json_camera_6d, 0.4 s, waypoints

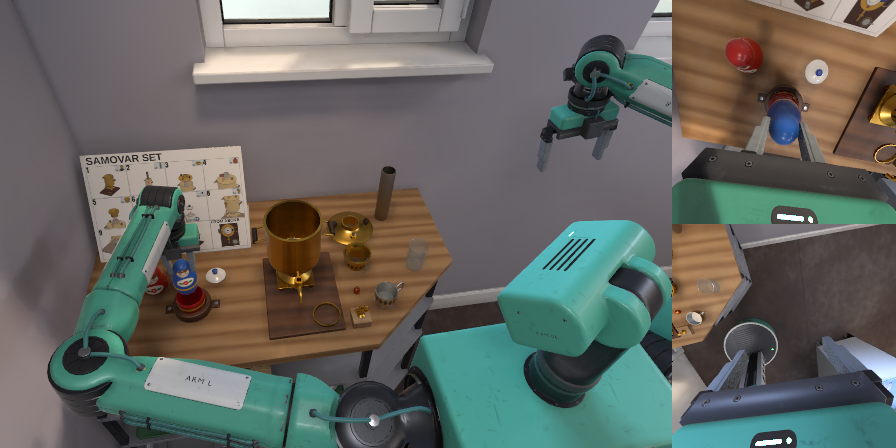R 486 -136 902, 13 71 69, 98 -21 3, 110. L -372 103 1045, -6 70 71, 97 -12 20, 41. Base. Camera 1786, 5 -71 -71
{"right": {"position": [0.486, -0.136, 0.902], "rotation": [-0.164, -0.676, 0.719, 0.978, -0.208, 0.028], "gripper": 0.110}, "left": {"position": [-0.372, 0.103, 1.045], "rotation": [-0.226, -0.702, 0.676, 0.972, -0.121, 0.200], "gripper": 0.041}, "base": [0.000, 0.000, 0.000]}

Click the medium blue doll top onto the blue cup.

{"right": {"position": [0.486, -0.136, 0.902], "rotation": [-0.164, -0.676, 0.718, 0.978, -0.208, 0.028], "gripper": 0.110}, "left": {"position": [-0.371, 0.134, 1.065], "rotation": [-0.226, -0.702, 0.676, 0.972, -0.121, 0.200], "gripper": 0.032}, "base": [0.000, 0.000, 0.000]}
